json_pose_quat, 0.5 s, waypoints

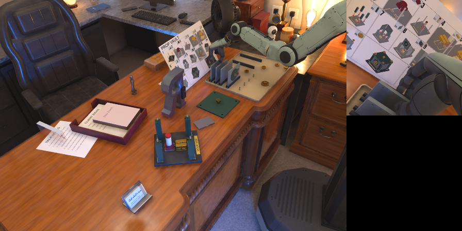R 688 -334 111, 0 0 -100, 96 -29 0, 15, tips 19 39 149, 31 73 150, 8 74 150, -13 48 80. Base. Camera 272 1117 983, 35 -68 -65, -91 -40 -8
{"arm": {"position": [0.688, -0.334, 0.111], "rotation": [0.002, 0.804, 0.594, 0.001], "gripper": 0.015, "thumb": [0.019, 0.039, 0.149], "index": [0.031, 0.073, 0.150], "middle": [0.008, 0.074, 0.150], "ring": [-0.013, 0.048, 0.080]}, "base": [0.000, 0.000, 0.000]}

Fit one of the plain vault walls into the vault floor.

{"arm": {"rotation": [0.003, 0.804, 0.594, 0.001], "gripper": 0.001, "thumb": [0.019, 0.047, 0.149], "index": [0.031, 0.065, 0.150], "middle": [0.008, 0.067, 0.150]}}
